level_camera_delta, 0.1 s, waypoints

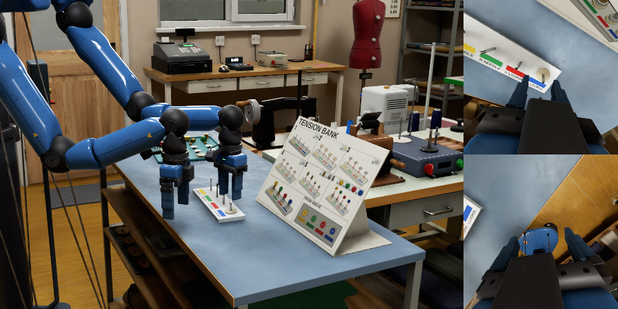R -139 550 1341, 0 100 0, -28 0 -96, 94. L 2 578 1523, 0 100 0, 65 0 -76, 47. Base. Camera 652, 0 29 96, 100 -1 0

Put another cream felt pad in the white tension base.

R500500500500500500500 L485481534500499501500 B500500500
